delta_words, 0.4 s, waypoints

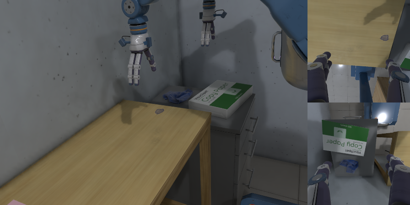R 249 273 1252, 0 100 0, -45 0 -89, 126, tips 0 -75 146, 12 74 147, -12 74 147. L -65 288 864, 0 100 0, 45 0 89, 126, tips 0 75 145, 12 -74 147, -12 -74 147. Camera 664, -4 42 90, 99 11 0

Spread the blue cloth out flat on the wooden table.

R left 6 down 6 away 3 cw 4 tipleft 1 close 18t500512500i500488500m500488500 L right 3 down 6 near 1 tipaway 1 ccw 2 tipright 2 close 18t500488500i500512500m500512500
